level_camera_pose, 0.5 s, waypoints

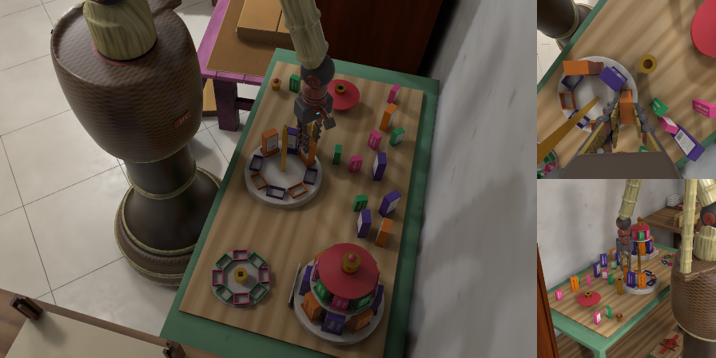R 117 1093 838, 0 100 0, 88 0 48, 23. Base. Camera 1986, 0 84 54, 100 0 0
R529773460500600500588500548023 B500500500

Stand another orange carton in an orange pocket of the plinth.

R529775460500600500588500548038
